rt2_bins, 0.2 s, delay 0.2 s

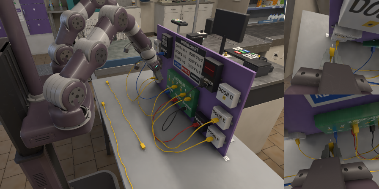R 548 98 1035, 42 0 -91, 0 -100 0, 16. L 554 332 1057, 42 -1 -91, -1 -100 0, 16. Base. Camera 109 -747 1537, 31 78 -55, 93 -37 0

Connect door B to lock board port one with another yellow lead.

0 136 128 125 128 128 128 254 135 121 125 128 128 128 255 128 128 128
